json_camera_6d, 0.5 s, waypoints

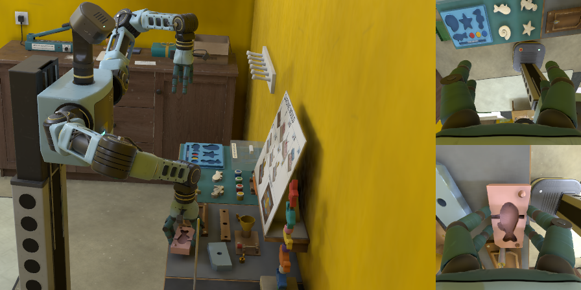R -104 282 1765, -6 92 40, -99 -10 8, 49, tips 19 -32 130, 19 33 131, -19 33 131, -19 -32 131. L -125 -215 2083, -7 92 40, -12 39 -91, 112, tips 19 66 131, 19 -66 131, -19 -66 131, -19 66 131. Base. Camera 1011, 6 -92 -40
{"right": {"position": [-0.104, 0.282, 1.765], "rotation": [-0.110, 0.391, -0.914, -0.992, -0.095, 0.079], "gripper": 0.049, "thumb": [0.019, -0.032, 0.130], "index": [0.019, 0.033, 0.131], "middle": [-0.019, 0.033, 0.131], "ring": [-0.019, -0.032, 0.131]}, "left": {"position": [-0.125, -0.215, 2.083], "rotation": [0.991, 0.108, -0.083, -0.119, 0.388, -0.914], "gripper": 0.112, "thumb": [0.019, 0.066, 0.131], "index": [0.019, -0.066, 0.131], "middle": [-0.019, -0.066, 0.131], "ring": [-0.019, 0.066, 0.131]}, "base": [0.000, 0.000, 0.000]}

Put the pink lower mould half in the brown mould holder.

{"right": {"position": [-0.094, 0.190, 1.765], "rotation": [0.514, 0.367, -0.776, -0.856, 0.157, -0.493], "gripper": 0.035, "thumb": [0.019, -0.005, 0.122], "index": [0.019, -0.008, 0.114], "middle": [-0.019, -0.007, 0.115], "ring": [-0.019, 0.007, 0.115]}, "left": {"position": [-0.126, -0.215, 2.083], "rotation": [0.991, 0.107, -0.083, -0.119, 0.388, -0.914], "gripper": 0.112, "thumb": [0.019, 0.066, 0.131], "index": [0.019, -0.066, 0.131], "middle": [-0.019, -0.066, 0.131], "ring": [-0.019, 0.066, 0.131]}, "base": [0.000, 0.000, 0.000]}
